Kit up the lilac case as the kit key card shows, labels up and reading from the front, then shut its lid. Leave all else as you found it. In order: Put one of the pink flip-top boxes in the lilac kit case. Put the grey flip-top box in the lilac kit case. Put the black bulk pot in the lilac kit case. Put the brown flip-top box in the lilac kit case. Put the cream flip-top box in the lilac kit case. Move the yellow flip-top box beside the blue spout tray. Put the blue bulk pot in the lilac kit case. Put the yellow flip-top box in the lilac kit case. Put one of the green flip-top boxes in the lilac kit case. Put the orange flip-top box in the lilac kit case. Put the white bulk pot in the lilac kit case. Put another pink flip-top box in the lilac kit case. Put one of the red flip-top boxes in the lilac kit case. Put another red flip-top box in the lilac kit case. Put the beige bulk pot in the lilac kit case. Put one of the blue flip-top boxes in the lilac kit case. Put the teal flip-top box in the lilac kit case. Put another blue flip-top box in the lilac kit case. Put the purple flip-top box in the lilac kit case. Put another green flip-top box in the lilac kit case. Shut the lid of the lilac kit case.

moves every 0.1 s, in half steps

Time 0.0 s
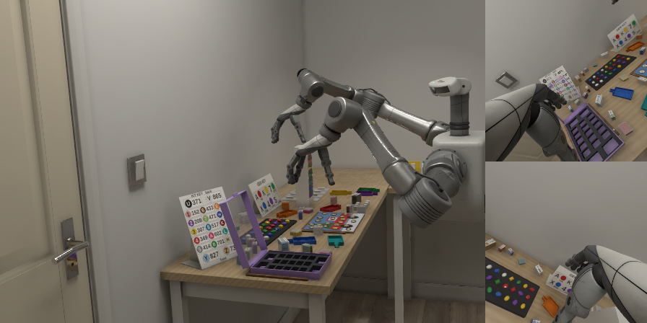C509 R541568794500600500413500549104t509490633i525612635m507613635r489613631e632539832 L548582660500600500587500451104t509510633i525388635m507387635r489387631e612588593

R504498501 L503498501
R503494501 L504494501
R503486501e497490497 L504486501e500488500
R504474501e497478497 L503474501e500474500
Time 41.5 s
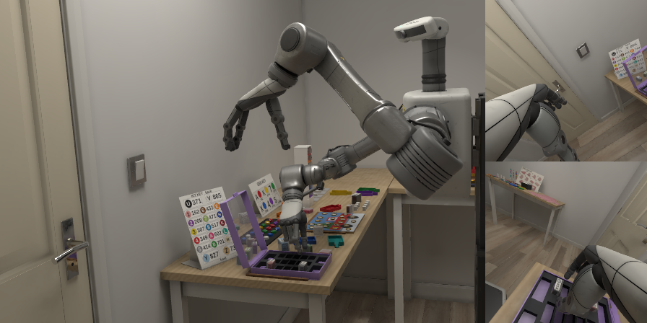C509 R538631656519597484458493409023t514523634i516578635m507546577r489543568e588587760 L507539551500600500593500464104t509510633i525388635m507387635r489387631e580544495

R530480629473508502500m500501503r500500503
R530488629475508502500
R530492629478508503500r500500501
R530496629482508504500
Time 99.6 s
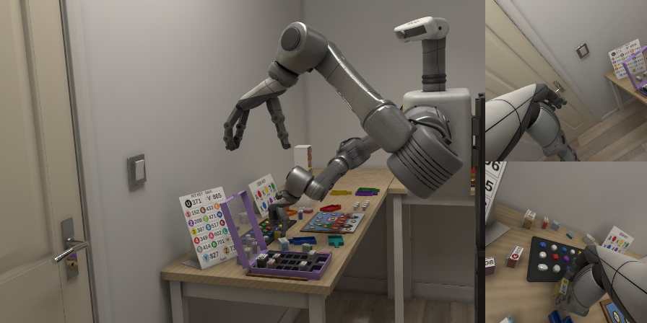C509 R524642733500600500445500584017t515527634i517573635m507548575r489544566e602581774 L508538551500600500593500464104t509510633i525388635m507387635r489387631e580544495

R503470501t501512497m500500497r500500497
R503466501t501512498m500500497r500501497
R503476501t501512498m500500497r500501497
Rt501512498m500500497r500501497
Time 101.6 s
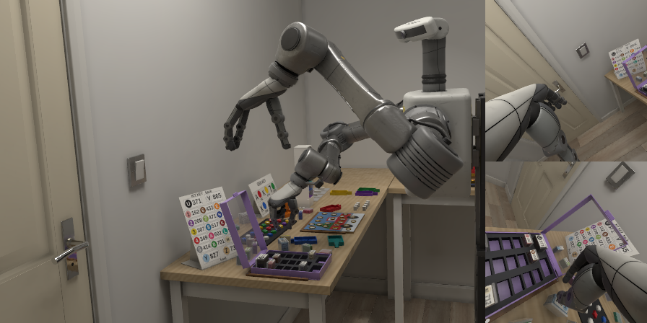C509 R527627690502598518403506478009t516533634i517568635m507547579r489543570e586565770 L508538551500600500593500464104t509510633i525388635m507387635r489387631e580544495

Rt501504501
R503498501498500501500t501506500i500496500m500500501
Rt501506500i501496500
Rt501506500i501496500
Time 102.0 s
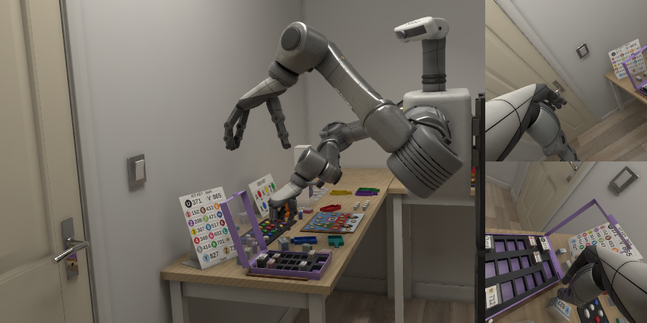C509 R527627690502598517403506477000t517539634i517564635m507547580r489543571e585564769 L508538552500600500593500464104t509510633i525388635m507387635r489387631e580544495

Ri501496500
Rt501505500i500496500
Rt501505500i500496500
R501492508495500497500t499494500i499503500
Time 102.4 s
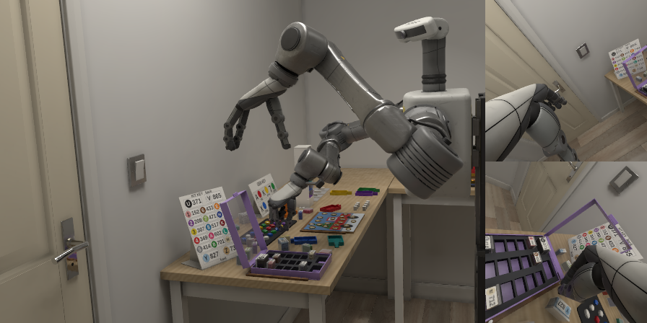C509 R527627690502599517403506477000t517544635i518560636m507547580r489543571e585564769 L508538551500600500593500464104t509510633i525388635m507387635r489387631e580544495

R496476520484502490500t498489500i499508500
R492472539472504484500t498486500i499511500
R486484559459506478500t498488499i499512500
R487504576450506474500t498489499i499512500
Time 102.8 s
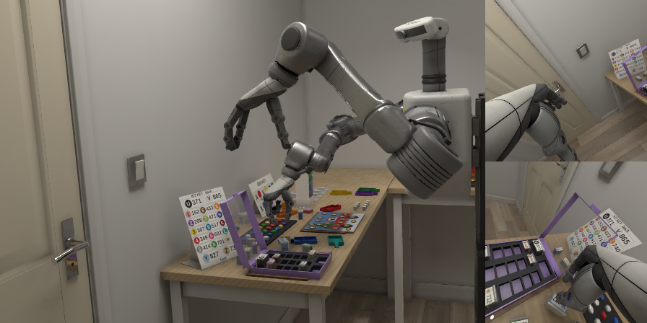C509 R525623696513599498403512478011t515531635i517570635m507547581r489543571e593559777 L508538551500600500593500464104t509510633i525388635m507387635r489387631e580544495

R490520592442508477500t498489499i499512500
R496534602439510482500t499491500i500509500
R501546611442510490500
R505550610447512498500e568534522
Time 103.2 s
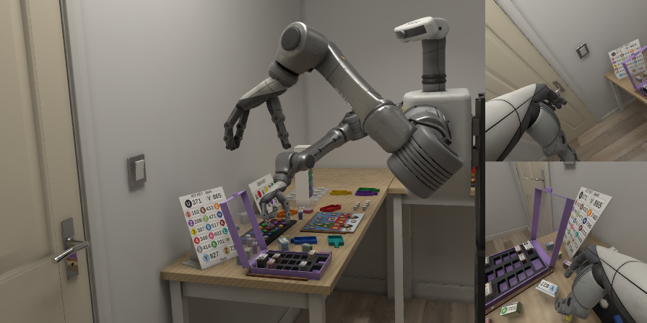C509 R524631718524585452404515477029t514520634i516582635m507547580r489543571e609556786 L508538551500600500593500464104t509510633i525388635m507387635r489387631e580544495

R509546598455514504500e569564511
R517540579466512507500
R519528557475510508500
R514518535484506508500
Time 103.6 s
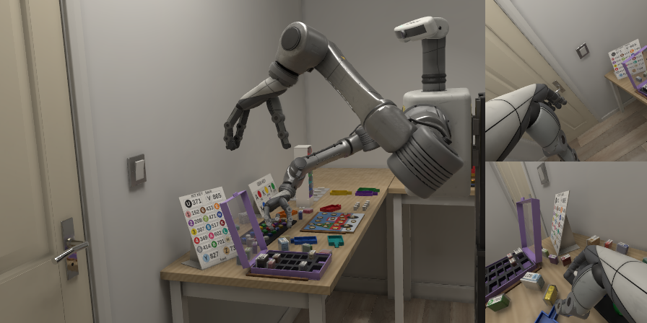C509 R526638733515572432402505483029t513519634i516582635m507547580r489543571e622568788 L508538552500600500593500464104t509510633i525388635m507387635r489387631e580544495

R508508516493502504500
hold
hold
hold
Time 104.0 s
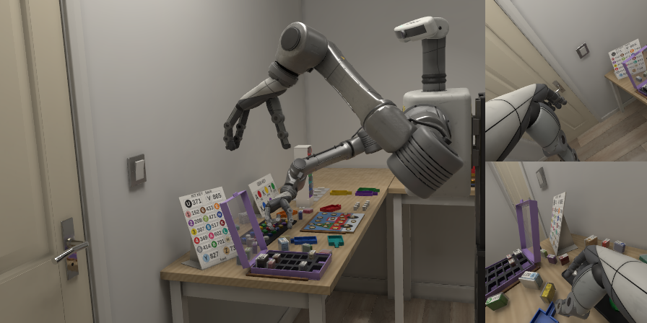C509 R526638734514571431401503483029t513519634i516582635m507547580r489543571e625571788 L508538551500600500593500464104t509510633i525388635m507387635r489387631e580544495

hold
R494490519507512496500t500499500i500501500
R484482541514524491500t499495500i500505500
R477478564519536487500t499492500i500508500
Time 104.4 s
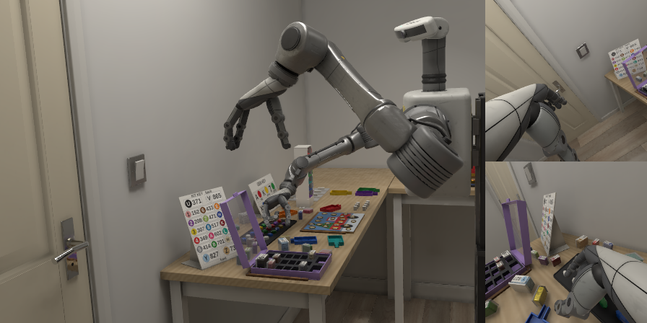C509 R524636740510575434401509495033t513517634i516585635m507547580r489543571e624565789 L508538552500600500593500464104t509510633i525388635m507387635r489387631e580544495

R477482577522544484500t499491500i500509500
R481482582524550484500
R485482583524552484500
R491482576524554484500
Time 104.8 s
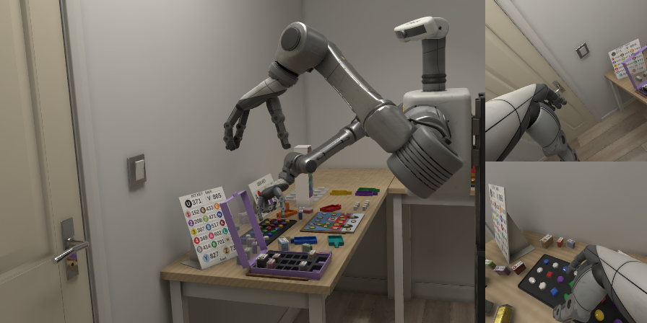C509 R519633758498584446408519533044t512509634i516592635m507547580r489543571e625553792 L508538551500600500593500464104t509510633i525388635m507387635r489387631e580544495

R499486574525556486500
R505488568527558485500
R509488560527558485500
R514492550525556486500
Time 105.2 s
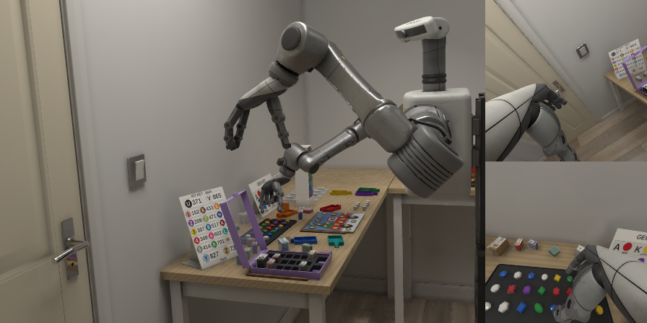C509 R519631771490592463428519567044t512509634i516593635m507547580r489543571e627555792 L508538552500600500593500464104t509510633i525388635m507387635r489387631e580544495

R519496540525550486500e479508494
R522498529523542486500e475504494
R521498518518534490500e475504494
R513498508510520492500
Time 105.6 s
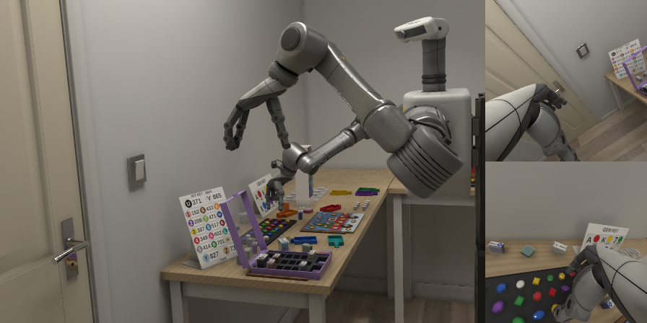C509 R523631778489598482457512589044t512509634i516593635m507547580r489543571e624556791 L508538552500600500593500464104t509510633i525388635m507387635r489387631e580544495

hold
R503500501
hold
hold
hold
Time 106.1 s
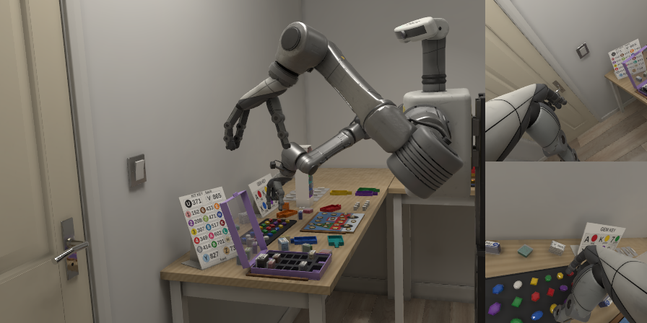C509 R524631779491598483458512590044t512509634i516593635m507547580r489543571e623556791 L508538552500600500593500464104t509510633i525388635m507387635r489387631e580544495

B499503500
B497510500
B494521499
B491532499
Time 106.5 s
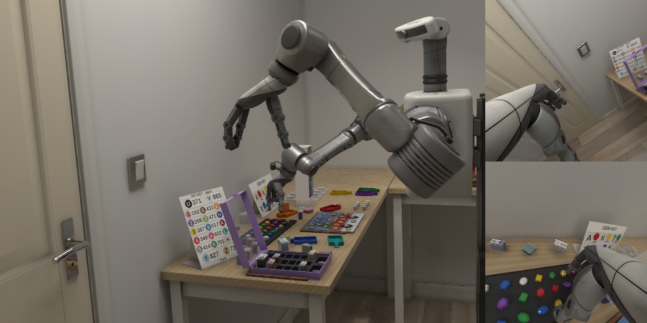C509 R524631774491598482458512590044t512509634i516593635m507547580r489543571e622556787 L507538547500600499593500464104t509510633i525388635m507387635r489387631e580544490

B488543499
B485551499
B483557499
B482561499
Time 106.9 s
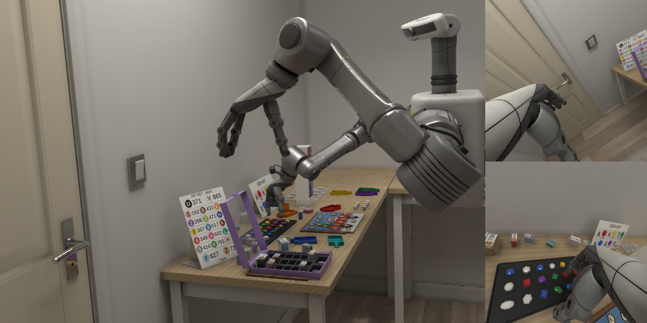C509 R522631750491598483458512590044t512509634i516593635m507547580r489543571e621556765 L505538523500600500593500464104t509510633i525388635m507387635r489387631e577544469

B482564499
B482564498
B482563499
B483559499
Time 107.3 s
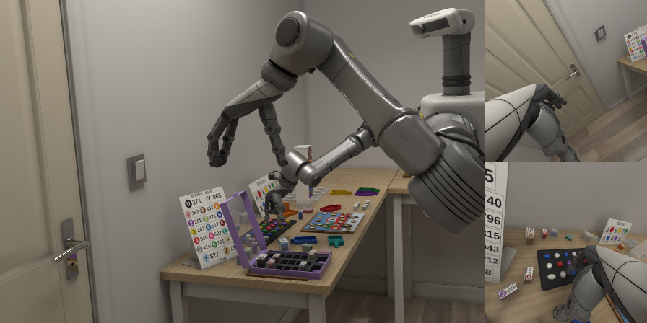C509 R519631722491598483458512590044t512509634i516593635m507547580r489543571e619556737 L502538495500600500593500463104t509510633i525388635m507387635r489387631e574544441

B485552499
B487544499
B490535499
B493524499
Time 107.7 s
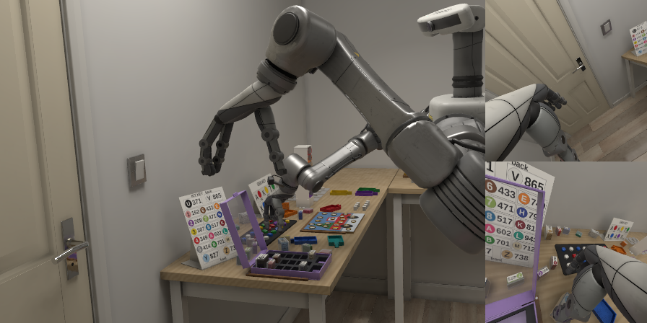C509 R518630705491598483459512590044t512509634i516593635m507547580r489543571e617556717 L500539478500600500593500463104t509510633i525388635m507387635r489387631e572544421

B496513500
hold
hold
hold
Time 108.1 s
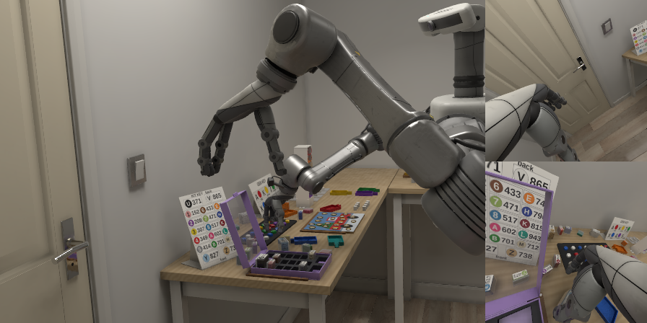C509 R518631702491598483459512590044t512509634i516593635m507547580r489543571e617556713 L500538475500600500593500463104t509510633i525388635m507387635r489387631e571543417

hold
hold
hold
hold
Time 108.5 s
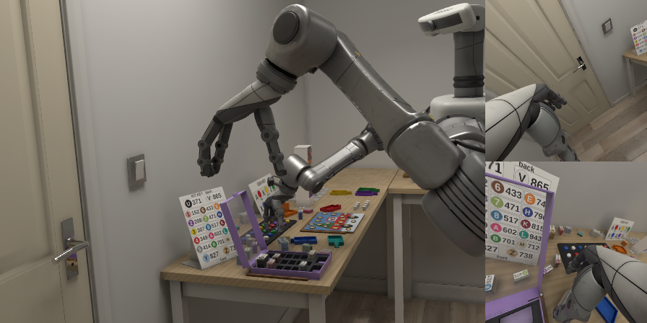C509 R518631702491598483459512590044t512509634i516593635m507547580r489543571e617556713 L500538475500600500593500463104t509510633i525388635m507387635r489387631e572544417

hold
R514504504507512496500
R525508505514524491500
R530510503517530488500
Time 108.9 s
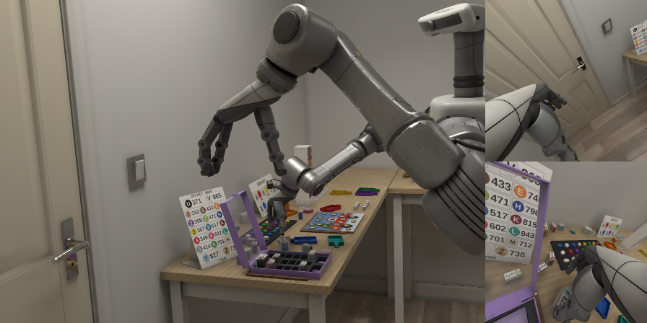C509 R521632703493599490470507595044t512509634i516593635m507547580r489543571e616557713 L500538475500600500593500463104t509510633i525388635m507387635r489387631e571544417

R530512503517532488500
R525512505513528489500
R518512503510520491500
R511506503506510494500
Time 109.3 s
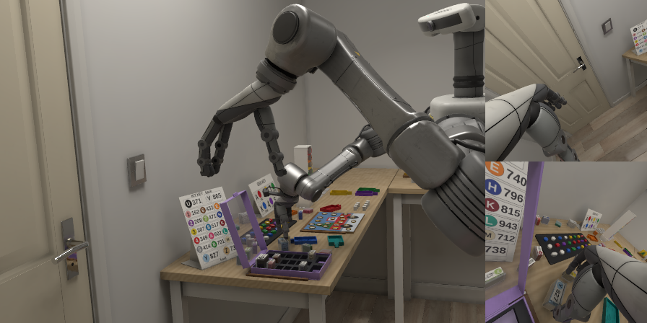C509 R526635704499600499487500599044t512509634i516593635m507547580r489543571e611560711 L500538475500600500593500463104t509510633i525388635m507387635r489387631e571544417

hold
hold
hold
R502512499500502500500
R502522499
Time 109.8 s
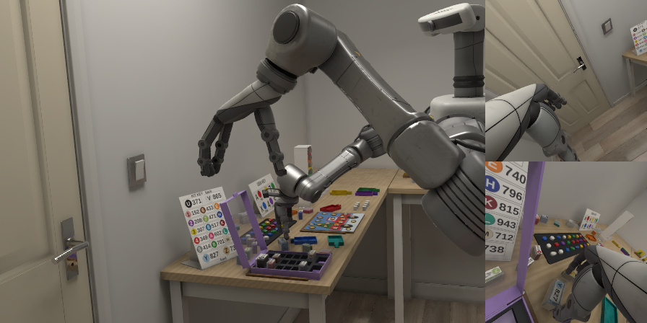C509 R526635704500600500487500599044t512509634i516593635m507547580r489543571e610561710 L500538475500600500593500463104t509510633i525388635m507387635r489387631e572544417

R504528501
R504526501e494510496
R502520499
R500512500
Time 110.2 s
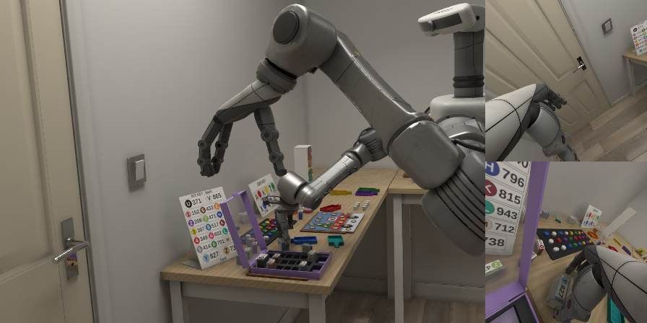C509 R526641704500600500488500599044t512509634i516593635m507547580r489543571e609564709 L500538475500600500593500463104t509510633i525388635m507387635r489387631e571544417

hold
hold
hold
Rt501503500i500496500
Rt501507500i500493500
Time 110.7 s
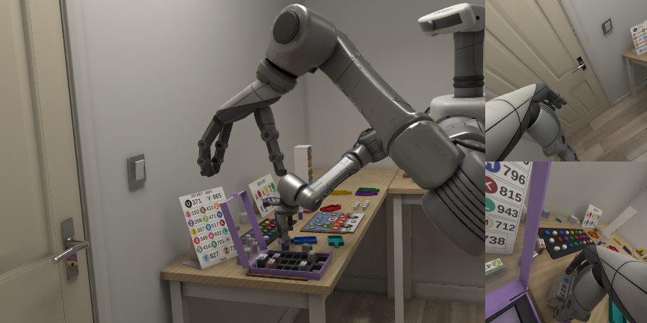C509 R526642704500600500488500599042t512511634i516591635m507547580r489543571e609564709 L500538475500600500593500463104t509510633i525388635m507387635r489387631e571544417

Rt502510500i500495500
Rt501503500i500495500
Rt500501500i500495500
Rt499497500i500499500
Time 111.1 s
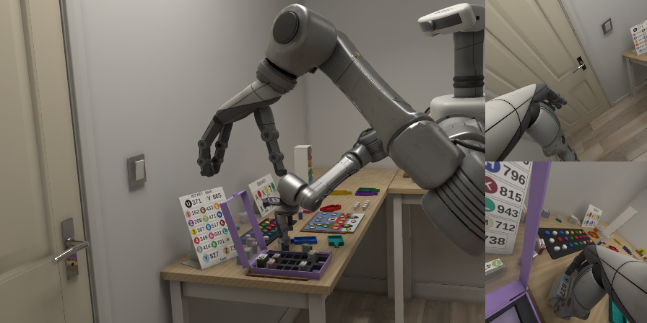C509 R526642704500600500488500599035t513516634i516585635m507547580r489543571e609564709 L500538475500600500593500463104t509510633i525388635m507387635r489387631e571544417

Rt500504500i500496500m500500499r500500499
Rt501511499i501492499m500500496r500500497
Rt501513498i501487498
Rt500511498m500500497r500500497
R503494501t501512498i501486498m500500497r500500497
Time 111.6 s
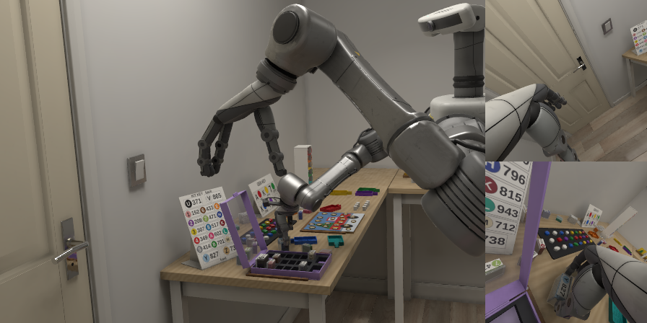C509 R526642704500600500488500599032t513517634i517583635m507547577r489543568e609564709 L500538475500600500593500463104t509510633i525388635m507387635r489387631e571544417

R503486501t501513498m500500497r500500497
R502474499t500513498m500500497r500500497
R502466499t500513498m500500497r500501497
R502470499t500513499m500500497r500501497
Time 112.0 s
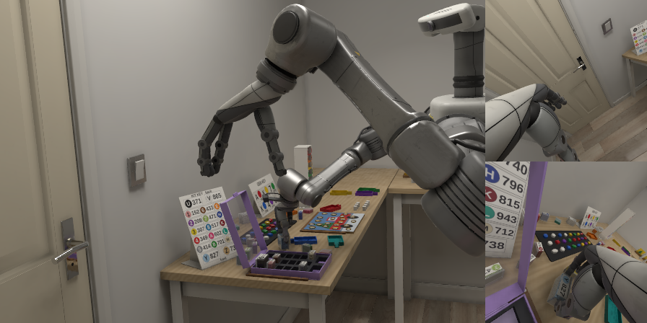C509 R526637704500600500488500599032t513517634i517583635m507547573r489544564e610562710 L500538475500600500593500463104t509510633i525388635m507387635r489387631e571544417

R503484501t500513499m500500497r500501497
R503494501t500513499m500500497r500501498
Rt500513498m500501497r500501498
Rt500513498r500501499
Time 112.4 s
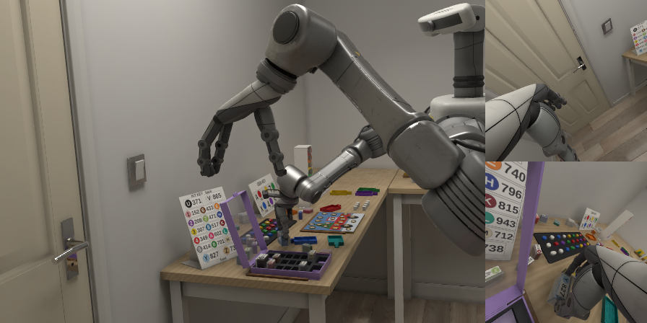C509 R526635704500600500488500599032t513517634i517583635m507548569r489545561e610561710 L500538475500600500593500463104t509510633i525388635m507387635r489387631e571544417

R503486497498494501500t500515498i501485498r500502499
R507466489497482503500t500516498i501484498
R510452480494468506500t500516498
R513454468490454508500t501516497e547456520
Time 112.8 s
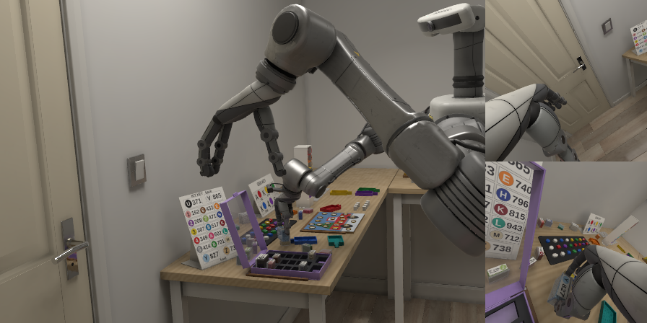C509 R527630702498600498476502597033t513517634i516583636m507548568r489547560e615557712 L500538475500600500593500463104t509510633i525388635m507387635r489387631e571544417

R515462461489444506500t501516497i502484497
R513468458489438504500t501516498
R515472455488436502500t500516498
R516474453489436499500t500516498
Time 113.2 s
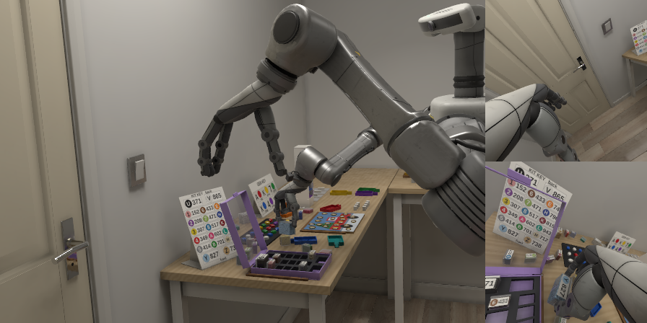C509 R530623692498599489437507577033t513516634i517582635m507548568r489547560e625549716 L500538475500600500593500463104t509510633i525388635m507387635r489387631e571544417

R515478451491436499500t500517497
R515480449493436498500t500517497e520468504
R515482449495436497500t500517497e511464503
R517484448497436497500t500516498
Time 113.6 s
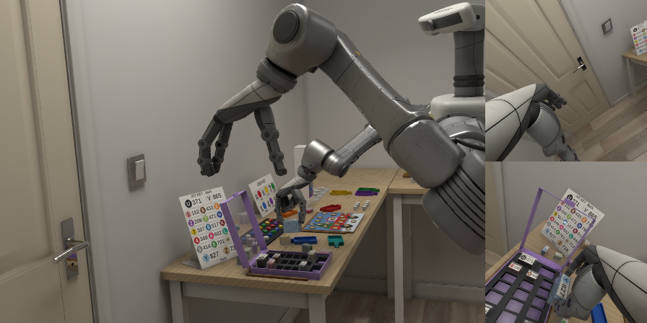C509 R533619682506599486409511540033t513517634i517582635m507548568r489547560e631542717 L500538475500600500593500463104t509510633i525388635m507387635r489387631e572544417

R518488446499436496500t500516498
R518490446503436497500t500516498
R518492446504436499500t500517498
R520494445506436500500t500517498
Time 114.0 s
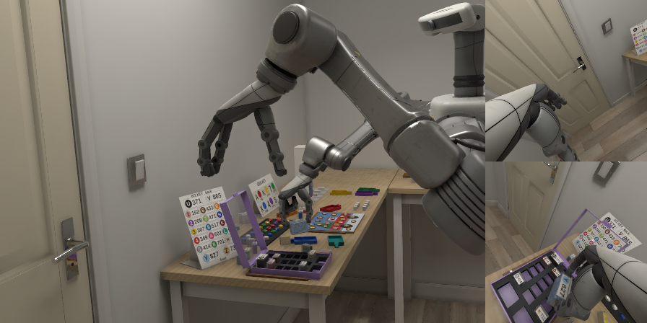C509 R536617672513599492401513500033t513516634i517582635m507548568r489547560e629537717 L500538475500600500593500463104t509510633i525388635m507387635r489387631e572544417

R520498445507436502500t500517498
R520502447508438504500t500517497
R524506446508438506500t500517497
R525510448509438508500t500517497e475494495
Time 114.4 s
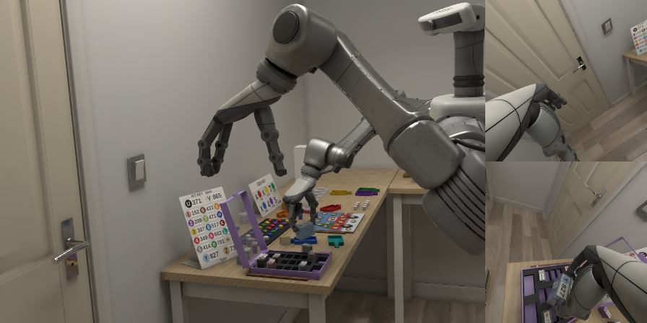C509 R540617659511599506414513451033t513517634i517582635m507548568r489547560e626536716 L500538475500600500593500463104t509510633i525388635m507387635r489387631e572544417

R526516450509438510500t500516497e476494497
R526520456509440514500t500516498
R525526460507444515500t500516498
R525534467504450513500t500517498
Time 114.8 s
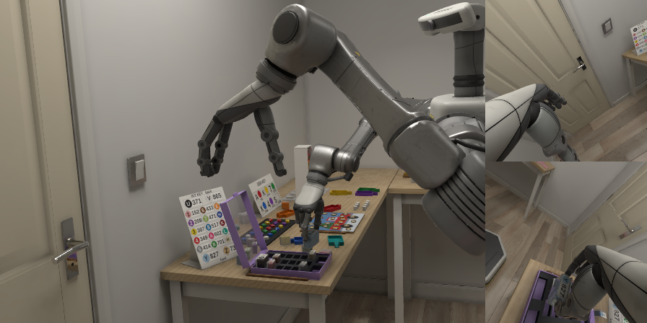C509 R544621651499599514438511422033t513516634i517582635m507548568r489547560e622536716 L500538475500600500593500463104t509510633i525388635m507387635r489387631e572544417

R520538477502462512500t500517498
R513540487501476508500t500517497
R508532493499488504500t500517497
R506516498t500517497
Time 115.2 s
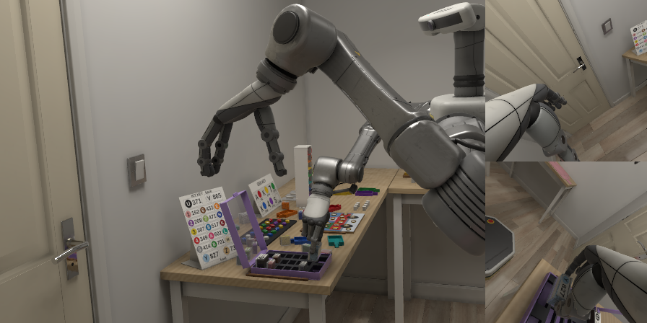C509 R547630646488598515459508409033t513517634i517582635m507548568r489547560e621541715 L500538475500600500593500463104t509510633i525388635m507387635r489387631e572544417

R502502499500498500500t500516498
R502498499t500516498
Rt500516498
R503504501t500517497
